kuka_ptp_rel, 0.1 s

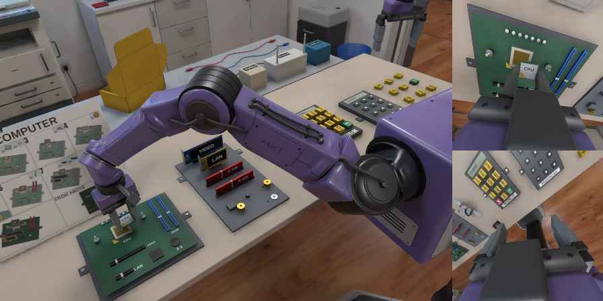R joints 155 49 52 107 91 118 -151, 420 -229 319, 0 0 -100, -39 -92 0, 94. L joints 136 36 -29 73 15 -62 -17, 449 623 52, 0 -1 -100, 18 -98 1, 37. Torso joints 708. Base. Camera -205 612 718, 72 -32 -62, -46 -88 -8

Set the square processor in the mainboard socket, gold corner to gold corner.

R: PTP_REL {A1 0.04, A2 0.05, A3 0.00, A4 0.06, A5 -0.01, A6 0.01, A7 0.02}
L: PTP_REL {A1 -0.81, A2 0.25, A3 0.40, A4 -0.72, A5 -0.05, A6 0.01, A7 -0.25}
L: GRIP(34.3)
